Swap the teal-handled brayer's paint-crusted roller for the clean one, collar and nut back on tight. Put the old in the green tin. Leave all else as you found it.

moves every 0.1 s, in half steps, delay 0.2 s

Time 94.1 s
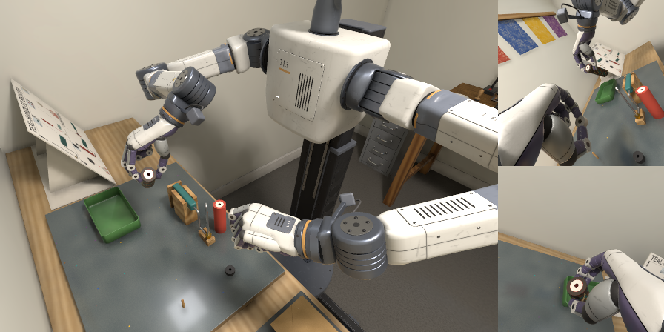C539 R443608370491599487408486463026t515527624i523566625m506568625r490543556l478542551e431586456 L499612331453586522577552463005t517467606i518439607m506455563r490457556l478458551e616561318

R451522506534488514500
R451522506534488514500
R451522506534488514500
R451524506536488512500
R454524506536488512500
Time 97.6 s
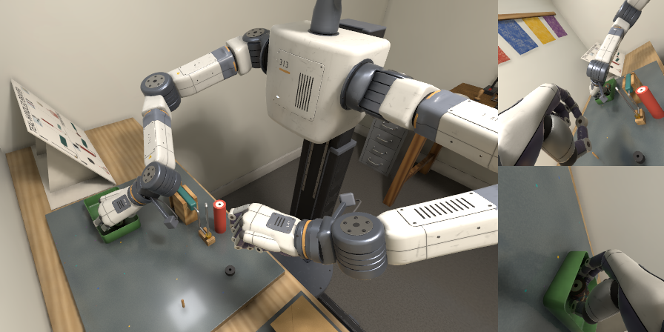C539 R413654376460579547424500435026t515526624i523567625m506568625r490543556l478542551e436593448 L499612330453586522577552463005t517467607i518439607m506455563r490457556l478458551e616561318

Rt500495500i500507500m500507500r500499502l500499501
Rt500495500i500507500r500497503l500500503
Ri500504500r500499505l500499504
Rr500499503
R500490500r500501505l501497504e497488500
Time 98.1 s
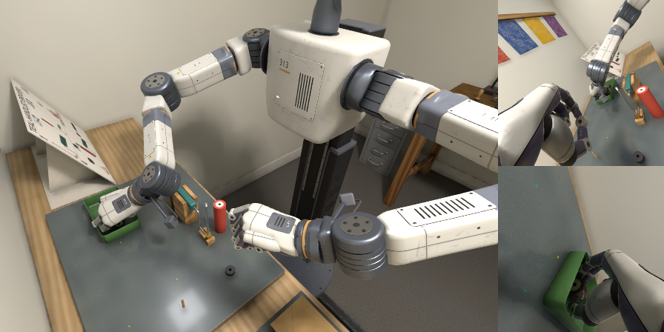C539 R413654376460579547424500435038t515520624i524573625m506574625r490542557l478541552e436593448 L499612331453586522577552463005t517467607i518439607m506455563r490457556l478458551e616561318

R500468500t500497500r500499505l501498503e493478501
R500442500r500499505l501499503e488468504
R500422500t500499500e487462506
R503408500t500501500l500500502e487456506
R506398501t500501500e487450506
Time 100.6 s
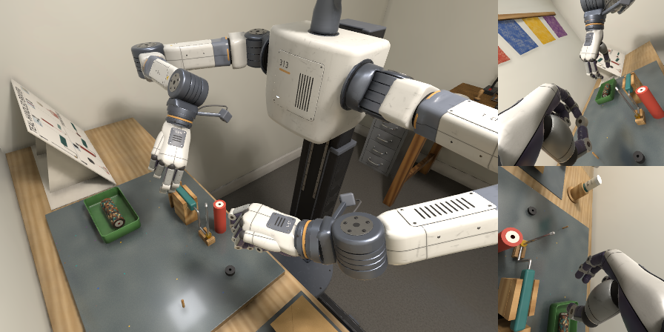C539 R455616375461592503516510402041t515519624i524575625m506575625r490540566l478539560e426575467 L499612331453586522577552463005t518467607i518439607m506455563r490457556l478458551e616561318

R551496500500464490500
R551496500501464489500
R551496500500464487500
R550496498500462487500
R548498500500462487500
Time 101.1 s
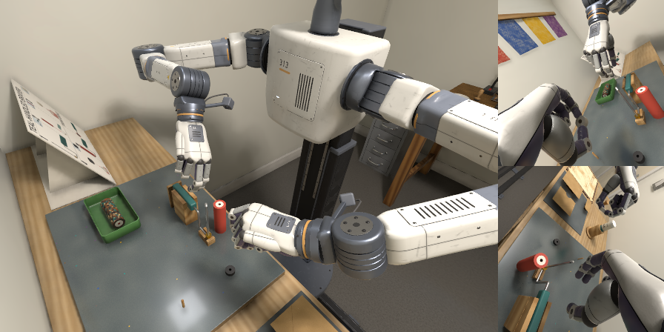C539 R469614375471595492548507413041t515519624i524575625m506575625r490540566l478539560e426576467 L499612331453586522577552463005t518467607i518439607m506455563r490457556l478458551e616561318

R547500498500464487500
R539518497500470490500e504514489
R527550499501480494500
R516566500
R506560501
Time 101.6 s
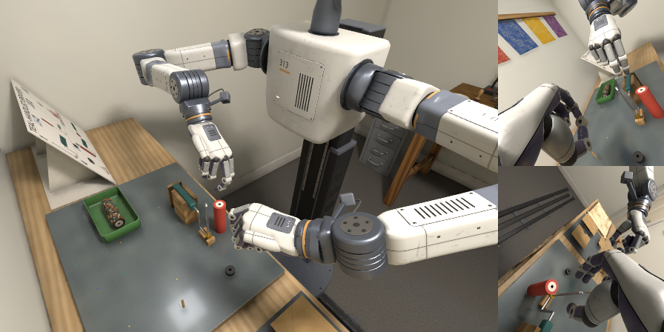C539 R482615375485598485573501432041t515519624i524575625m506575625r490540566l478539560e427579465 L499612331453586522577552463005t518467607i518439607m506455563r490457556l478458551e616561318

R500536500
R500516500
R500504500
hold
hold
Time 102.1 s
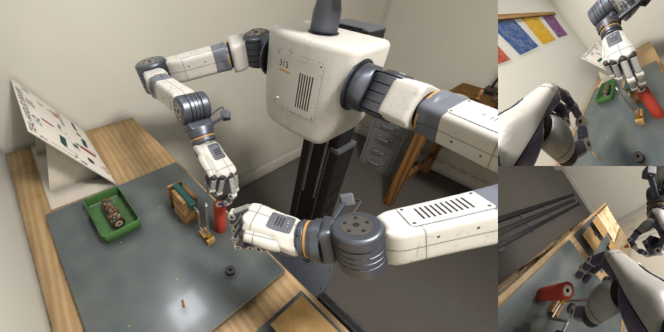C539 R484627375486598485576500435041t515519624i524575625m506575625r490540566l478539560e428585465 L499612331453586522577552463005t518467607i518439607m506455563r490457556l478458551e616561318

R503516500t500497500i500503500m500503500
R504532499
R504542499
R502538499
R502534499
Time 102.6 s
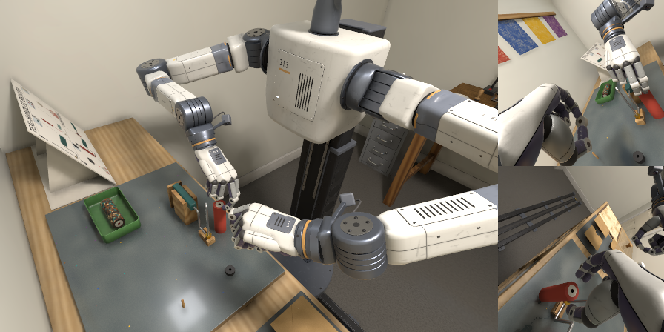C539 R484631374486598485576500435046t515517624i524577625m506578625r490540566l478539560e428587465 L499612331453586522577552463005t518467607i518439607m506455563r490457556l478458551e616561318

R501530502
R501518502
hold
hold
Rt500506500i500495500m500494500
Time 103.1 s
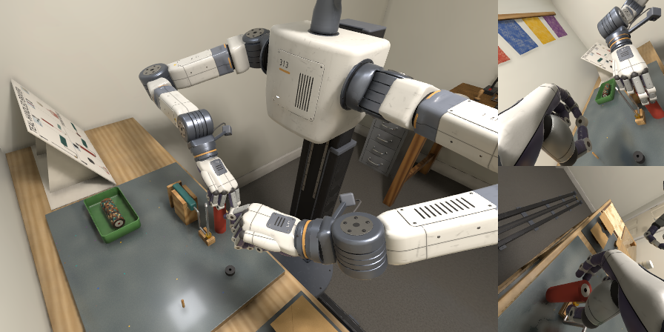C539 R485638374486598484576500435047t515516624i524578625m506578625r490540566l478539560e429592466 L499612331453586522577552463005t518467607i518439607m506455563r490457556l478458551e616561318

Rt500512500i500489500m500488500
Rt500512500i500489500m500488500
Rt500504500i500499500m500498500
Rt502517495i499493498m500493497r500500498l501501498
Rt504534486i498485495m500486493r500500497
Rt505541480i498479493m499479490l501500497
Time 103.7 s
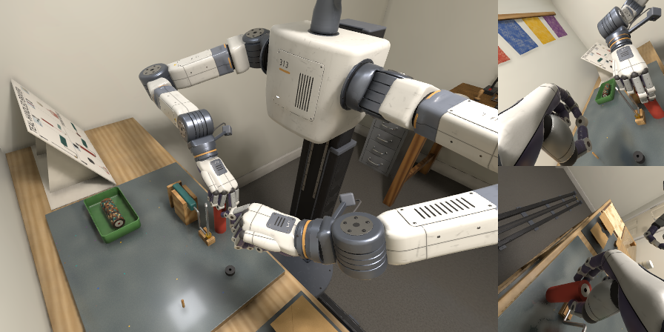C539 R485638374486598484576500435029t515525624i524569625m506569626r490540566l478539560e429592466 L499612331453586522577552463005t518467607i518439607m506455563r490457556l478458551e616561318

Rt504538482r500500497l501500497
Rt504538482i497477492m499477490r500500497
Rr500500497l500500498
Rt504537482i496478493m500479491r500500497l500500498
Rt503535484i497482494m500481492l500500498
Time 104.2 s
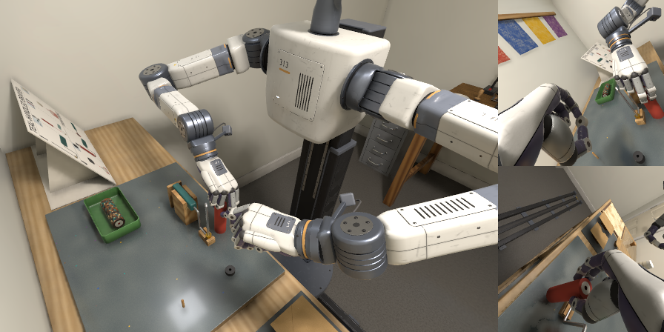C539 R485638375486598485576500435023t516529623i525568625m505568625r490540561l479539556e429592466 L499612331453586522577552463005t518467607i518439607m506455563r490457556l478458551e616561318

R499492498t501519494i498491498m500490497r500500499l500500499
R499476498t500501500i501500500m500499500r500500501l500500501
R500452500t500501500i500499500
R501430502500502500500
R500424500500510500500r500500501e491454492
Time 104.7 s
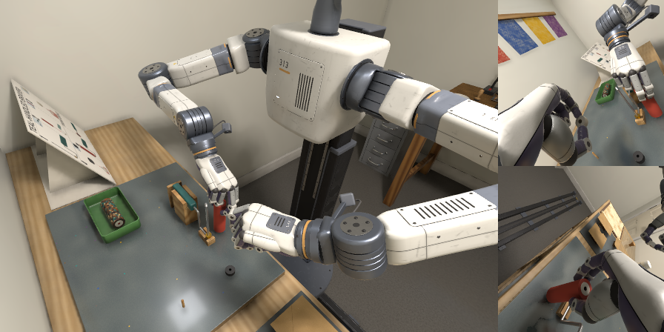C539 R485635374486598485576500435026t515527624i524568625m506568625r490540560l479539554e429591466 L499612330453586522577552463005t518467607i518439607m506455563r490457556l478458551e616561318

R502432499500524500500t500503500i499499500m500499500r500500506l500500505
R502438499500536500500t501511498i499496499m500495498r500501504l500500503
R502440499500540500500t501520495i498491498m500491497r499501500l500501500
R502442499500540500500t502524492i498488497m500488495r500500497
R502444499500538500500t501521493i498489497m500489496r500500497l501501498
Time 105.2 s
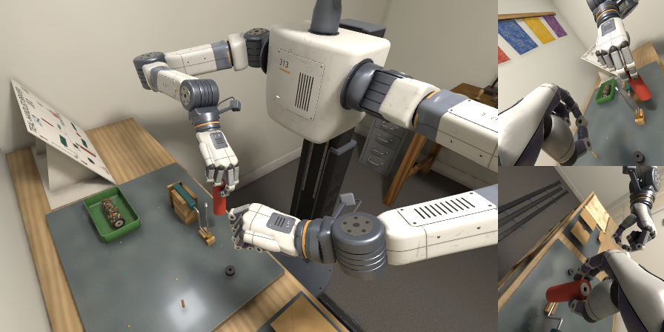C539 R485617374484598487562500422026t515527624i524568625m506568625r491540565l478539558e427581464 L499612330453586522577552463005t518467607i518439607m506455563r490457556l478458551e616561318

R502442499500540500500t501518495i499490498m500490497r500500497l501501498
R502442499500540500500t501516495i499491498m500491497l501501498
R498446494500538500500t501514496i499492498m500492497r500500497l500500498
R494452489497534500500t500512497i499494499m500494498r500501497l500500498
R481468477494524499500t500509498i499495499m500495499l500500498
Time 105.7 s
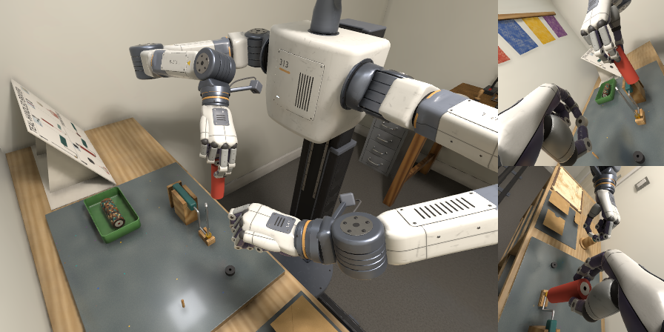C539 R485603374480598493531500405025t515528624i524568625m506568625r490540560l479541554e428572458 L499612331453586522577552463005t518467607i518439607m506455563r490457556l478458551e616561318

R463488460489512499500t500508498i499496499r500501498l500501498
R461506457486504498500t500507498i499497499m500496499r499501499
R471514470489500499500t500506498r499501499
R486514486t500505499i499498500m500497499r500501501l500499501
R496506495t500508498i499496499m500496498
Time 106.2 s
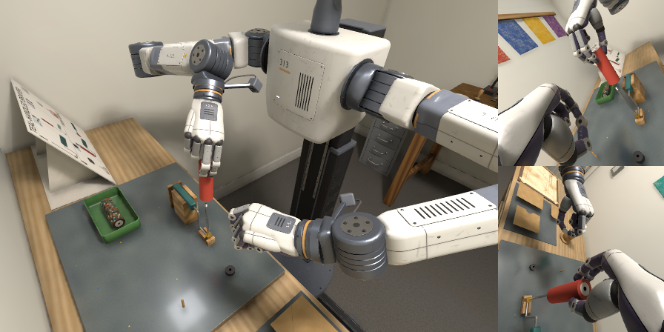C539 R478598366481597489516492402026t515527624i524568625m506568626r490542557l478542552e428570455 L499612330453586522577552463005t518467607i518439607m506455563r490457556l478458551e616561318

Rt501513497i499494499m500493498
Rt501515496i499493498m500492497r500500499l501500499
Rt501516495i499493498r499501498
R498500501499500498500t501515496l500501499
R500500503499500496500t501514497m500493498l500501499
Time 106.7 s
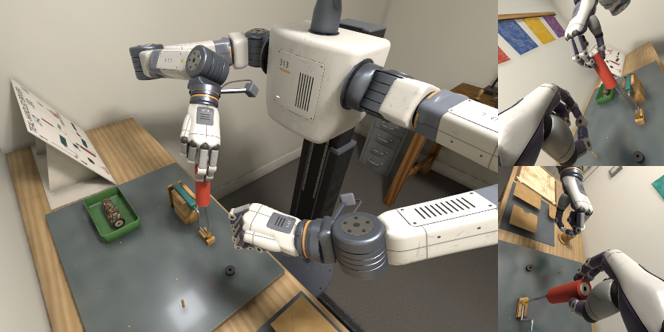C539 R477600365481597488517491402025t515528624i524568625m506568625r490542557l478541552e428572456 L499612330453586522577552463005t518467607i518439607m506455563r490457556l478458551e616561318

R501500504499500493500t501515496
R501500504498498491500
R500500503499498493500t500514496
Rt500512497i499494499m500494498
Rt500511497i499495499
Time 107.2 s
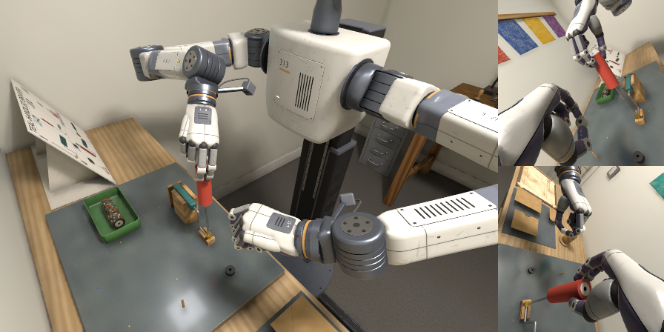C539 R477600366486598487517489402025t515528624i524568625m506568626r490543556l478542551e428573458 L499612330453586522577552463005t518467607i518439607m506455563r490457556l478458551e616561318

Rt500510498
Rt500509498m500495498
Ri500496499
R501502502t500509498
R501504502m501496499
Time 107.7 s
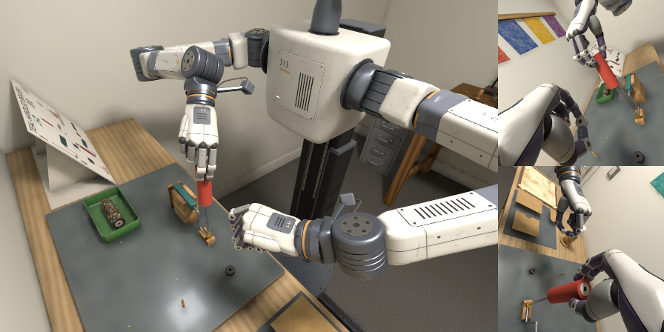C539 R477600366487598487517489402026t515527624i524568625m506568625r490543556l478542551e428574458 L499612330453586522577552463005t518467607i518439607m506455563r490457556l478458551e616561318

R500506500
R500508500
R500508500
R500508500 Lt500494497
R500506500t501508498i499497499l500500501
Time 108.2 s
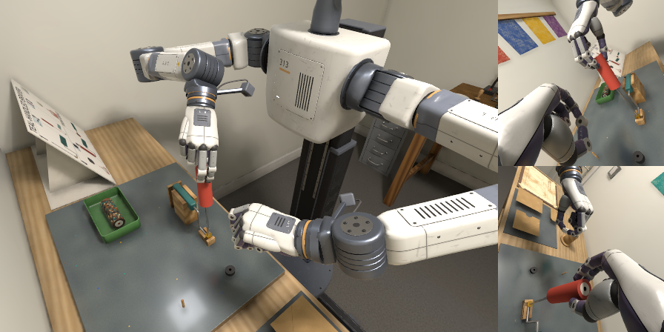C539 R477601366487598487517489402026t515527624i525568625m506568626r490543556l478542551e428575458 L499612330453586522577552463005t518467607i518439607m506455563r490457556l478458551e616561318

R501504502t501507498r500500501
R500504503l501499501
R500504503t501510498i499496499m499495498e496498508
R500504503t501514497i499494499m499493498e498494504
R500504503t502518495i499492498m499491497r500500499l500500499
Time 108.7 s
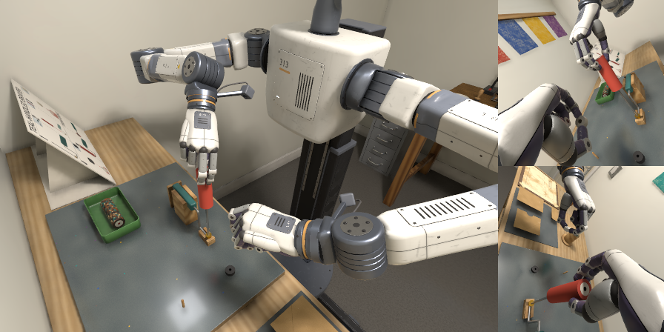C539 R477603366487598487517489402026t515527624i524568625m506568626r490543557l478541552e428576459 L499612330453586522577552463005t517467606i518439607m506455563r490457556l478458551e616561318

R500508500i499491498
R500508500t501515496i499492498l500501499
R500508497502500499500t500513496i499493498m501493497
R502506496504500499500t500512497i499494499m501493498
R501504494t500511497i499495499m500494498
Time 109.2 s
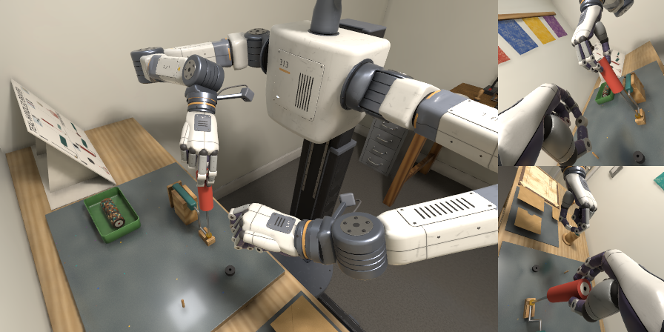C539 R477605366487598487517489402025t516528624i525568625m505568626r490543556l478542551e428576460 L499612330453586522577552463005t517467606i518439607m506455563r490457556l478458551e616561318

R500502497m500494498
R500500500501500502500t500510497
Rt500510498m500494498
Rm500495498
R502502499t501511497m500494498
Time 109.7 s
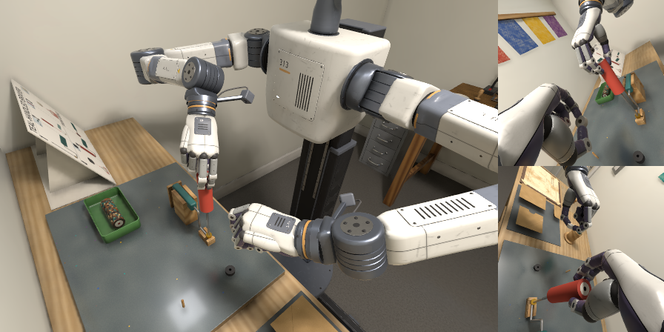C539 R477606366486599489517492402025t515528624i525568625m506568625r490543556l478542551e428576458 L499612330453586522577552463005t517467606i518439607m506455563r490457556l478458551e616561318

R501508494504500499500
R501514492508500501500t501510497i499496499m500495498
R500522490508500501500t500510498
R502530493507500502500t500512497i499494499m500494498
R500542497t501515496i499493498m500492497
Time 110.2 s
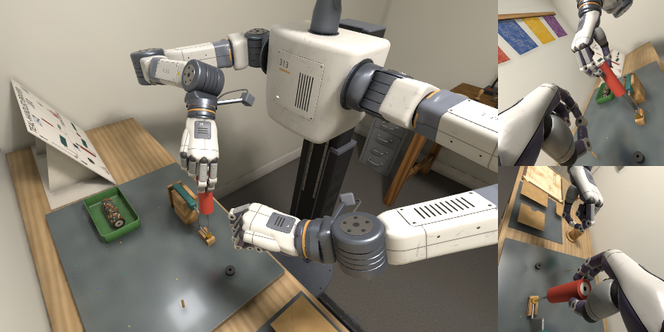C539 R477608365486599493517495402026t515528624i524568625m506568625r490543556l478542551e428576456 L499612331453586522577552463005t517467606i518439607m506455563r490457556l478458551e616561318

R502548499
R500554500
R500554500i499494499m500493498
R500554500
R500550500500500500500
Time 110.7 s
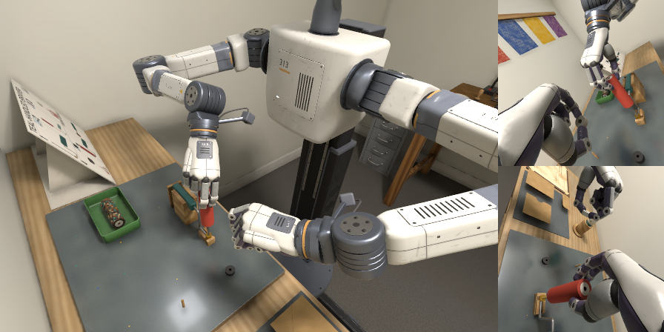C539 R478620364485599495517498401025t515528624i525568625m506568625r490543556l478542551e430581455 L499612331453586522577552463005t517467606i518439607m506455563r490457556l478458551e616561318

R500540500
R500530500t501513497
R499518498t501512497
R500514500i499494499m500493498
R500508500t500510498i499495499m500494498e500498500
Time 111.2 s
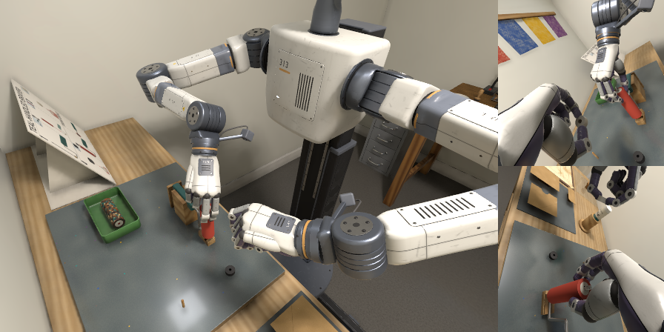C539 R478630364485599496517498401025t515528624i525568625m506568625r490543556l478542551e431588457 L499612330453586522577552463005t517467606i518439607m506455563r490457556l478458551e616561318

Rm500495498
Rt501509498i499496499
Rt501508498m500496499
Ri499497499
R500500500
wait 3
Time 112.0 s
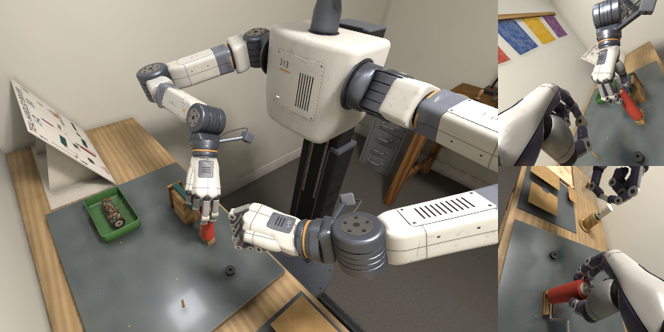C539 R478631364485599495517498401026t515528624i524568625m506568626r490543556l478542551e431588457 L499612331453586522577552463005t517467606i518439607m506455563r490457556l478458551e616561318

R500500500
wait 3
Rt500506499i500497500m500497499
Rt500502500i500499500m500499500
Rt500499500i500501500m500501500
Rt500497500i500504500m500504500
Rt500494500i500506500m500506500
Rt500489500i499509500m500509500r500498504l500500503
Rt500492500i499505500m500505500r500499503l501498505
Rr500498507l501497505
Rt500499500l501498504
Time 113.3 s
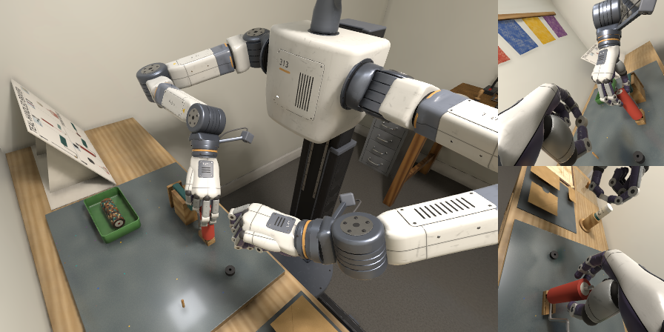C539 R478631364485599495517498401042t515519625i524576626m506576626r490542558l478542552e431588457 L499612330453586522577552463005t517467606i518439607m506455563r490457556l478458551e616561318

Rr500500504l500500503
R500496500m501500500r500500502l500500502
R500482500r500500502l500500502
R500466500
R501448502502500499500
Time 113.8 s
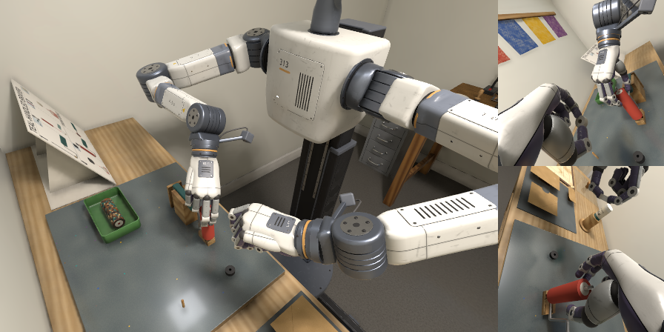C539 R478631364485599496517498401046t515516625i524577626m506577626r490541564l478540558e431588457 L499612330453586522577552463005t517467606i518439607m506455563r490457556l478458551e616561318

R497436503500500500500r500500501
R487430513495500497500
R470434527488500494500 L497500505499500498500
R449456546477498490500 L486502521495500491500
R434478561470498488500 L471506541492500483500
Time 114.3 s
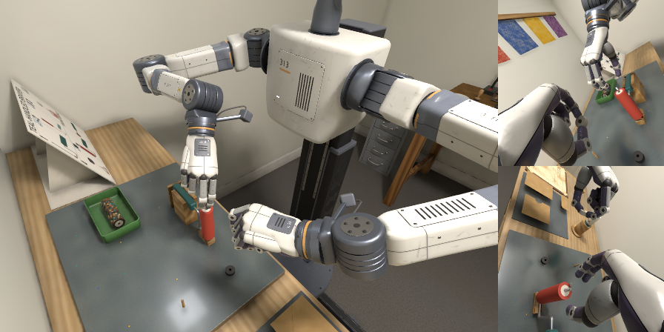C539 R476616365487599493517495402046t515516625i524577626m507577626r490540566l478539559e429581457 L499612330453586522577552463005t517467606i518439607m506455563r490457556l478458551e616561318

R427490569468498485500e496518655 L454510565487502474500
R424492568466496486500e508506657 L446512577485502468500
R424490568466496486500e522502652 L443512582482500465500e354368507
R433492564469496487500e530498630 L446512577484498467500e348374527
R448494547476498489500e527492594 L459508561487500474500e374402537
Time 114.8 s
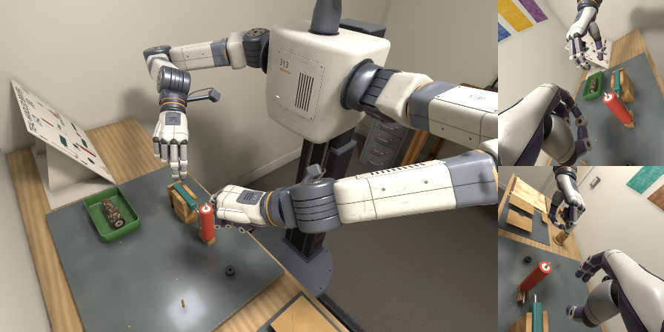C539 R459610380498594467517467407046t515516625i524577626m507577626r490540566l478539559e426583491 L490615344472595514585532459005t517467606i518439607m506455563r490457556l478458551e600546315

R465496530484500493500 L473506543491500482500e409432537
R476498522488500494500 L481506531492500486500e428452535
R477498519489498496500 L483506529494500487500e440470528
R475498523489498496500 L479508532494500487500e453498512
R472496525488500494500 L476512534494500487500e464526493
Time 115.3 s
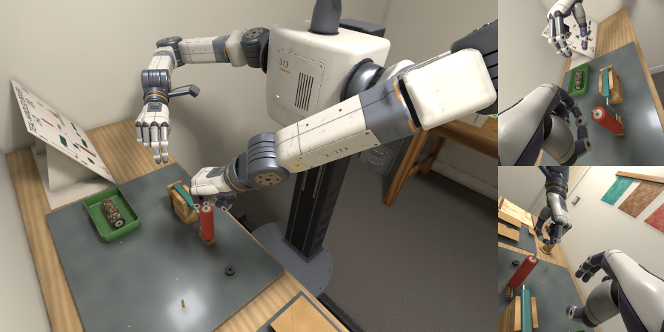C539 R448608389506586450515450415046t515516625i524577626m507577626r490540566l478539559e432582514 L482617356491600504590510457005t517467606i518439607m506455563r490457556l478458551e571524323

R475496523489500496500 L478514527494500489500e469538487
R486498511 L488520514e478532489
R497500503499500498500 L497524505499498498500e487522493
Le492514496
L500504500500500500500
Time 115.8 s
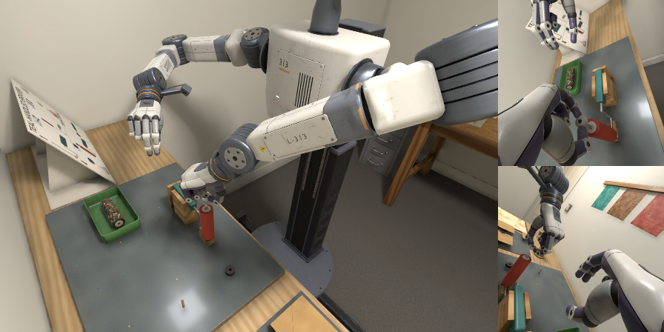C539 R443607394509582444514443419046t515516625i524577626m507577626r490540566l478539559e435582522 L477621363500600500590500457005t517467606i518439607m506455563r490457556l478458551e561528322

R500502500
hold
hold
L499504498
L496506495
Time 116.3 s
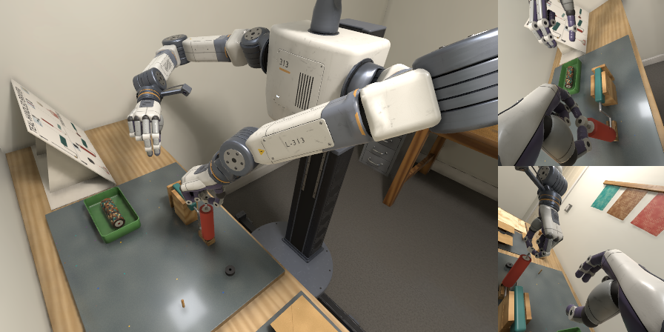C539 R443608394510582444514443419046t515516625i524577626m507577626r490540566l478539559e435582521 L477623363500600500590500457005t517467606i518439607m506455563r490457556l478458551e560530321

L495508494
L496508495
L499508498
L500508500
L500506500
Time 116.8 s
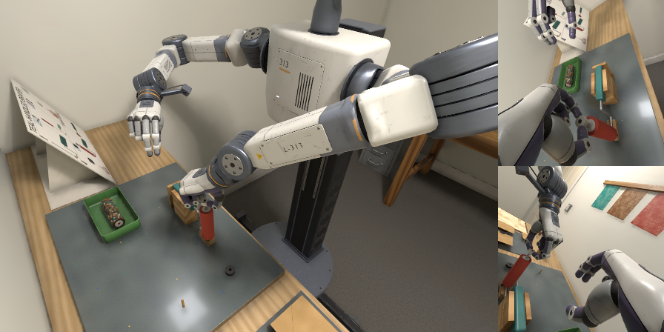C539 R443608393510582444514443419046t515516625i524577626m507577626r490540566l478539559e435582521 L476624362500600500590500457005t517467606i518439607m506455563r490457556l478458551e560531321

L500508500
L500510500
L500512500e497510497
L500510500e499510496
L500510500e499510496
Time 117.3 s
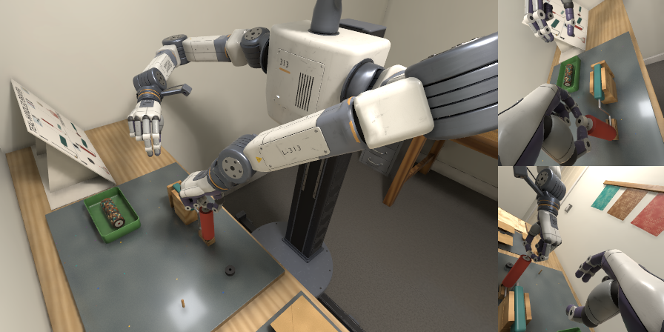C539 R443608393510582444514443419046t515516625i524577626m507577626r490540566l478539559e435582521 L476626362500600500590500457005t517467606i518439607m506455563r490457556l478458551e559532321

L500510500e497508497
L500510500e497508497
L500510500e497508497
hold
hold
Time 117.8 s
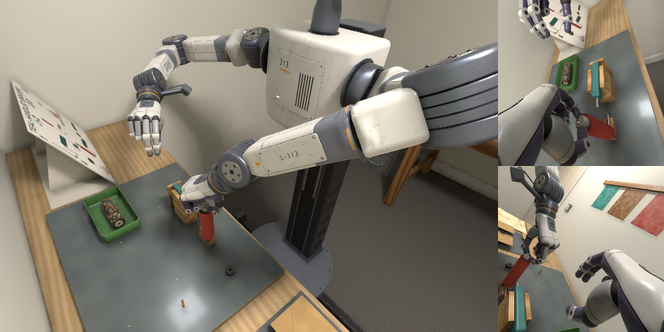C539 R443607393510582444514443419046t515516625i524577626m507577626r490540566l478539559e435582521 L476629362500600500590500457005t517467606i518439607m506455563r490457556l478458551e558534320

Lt501495499
Lt500498499i500502499
Lt500501500i500499500
Lt500503500i500497500
Lt500505501i500496500
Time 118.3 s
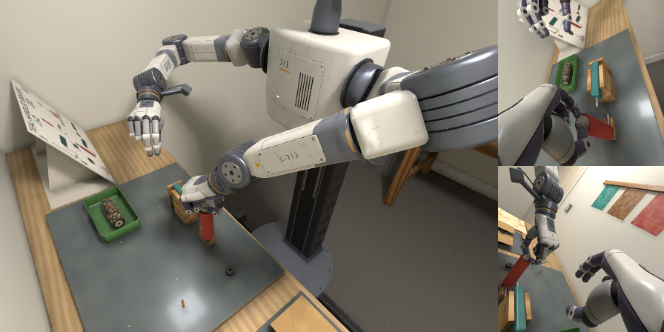C539 R443608393510582444514443419046t515516625i524577626m507577626r490540566l478539559e435582521 L476629362500600500590500457005t517467606i518439607m506455563r490457556l478458551e558535320

L500502500t500508501i499493500m500501504r500502502l500501501
Lt500508502i499493501m500501507r500502506l501502505
Lt500507501i499493501m500502507r500500505l500502504
Li499497501m500500506r500501503l501502504
L500490500i500501500m500500504r500500502l500501504
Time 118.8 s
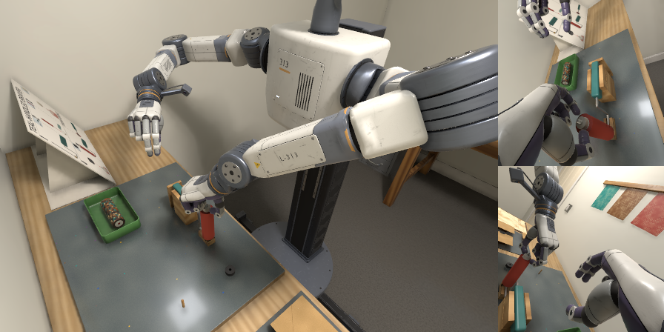C539 R443607394510582444514443419046t515516625i524577626m507577626r490540566l478539559e435582521 L476629362500600500590500457016t517475606i517431607m506457568r490459559l478460554e558535320

L500476500t499502500m500499503r500500502l501501504
L500460500t499499500r500500502l500500503
L500452500t500498500r500500502
L500456500t500497500r500500502
L500466500r500500502
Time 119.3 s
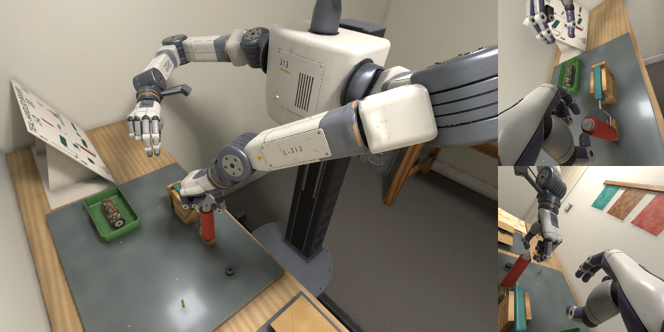C539 R443608393510582444514443419046t515516625i524577626m507577626r490540566l478539559e435582521 L477624362500600500590500457019t517478607i517431608m506456574r490459563l478461559e560533320

L499478498
hold
hold
hold
Li500500501
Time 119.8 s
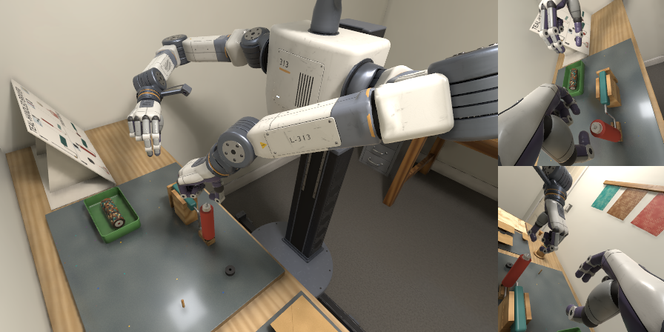C539 R443608393510582444514443419046t515516625i524577626m507577626r490540566l478539559e435582521 L477617362500600500590500457017t517475607i517431608m506456574r490459565l478461559e564532320

Lt501503506i499495508
Lt501514515i497482516
Lt501527517i498470515
Lt501532510i500471507
Lt499523503
Lt498511499i501493499
Lt497505499
